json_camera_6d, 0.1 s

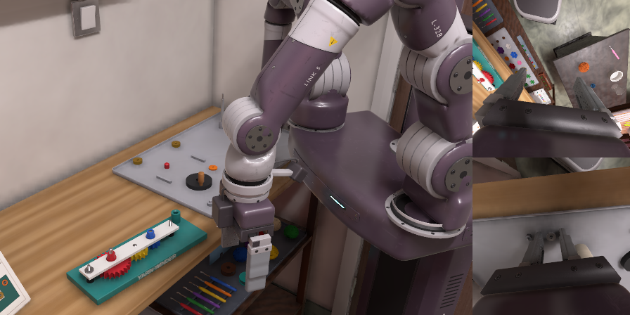R 85 5 1484, -5 88 48, -49 40 -78, 33. L 9 155 773, -5 87 48, 36 47 -81, 94. Base. Camera 743, 5 -87 -48
{"right": {"position": [0.085, 0.005, 1.484], "rotation": [0.871, 0.271, -0.409, -0.488, 0.399, -0.776], "gripper": 0.033}, "left": {"position": [0.009, 0.155, 0.773], "rotation": [0.933, -0.135, 0.333, 0.356, 0.467, -0.810], "gripper": 0.094}, "base": [0.000, 0.000, 0.000]}

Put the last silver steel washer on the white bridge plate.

{"right": {"position": [0.084, 0.005, 1.485], "rotation": [0.871, 0.271, -0.409, -0.489, 0.400, -0.775], "gripper": 0.000}, "left": {"position": [0.009, 0.155, 0.773], "rotation": [0.933, -0.135, 0.333, 0.356, 0.467, -0.809], "gripper": 0.094}, "base": [0.000, 0.000, 0.000]}
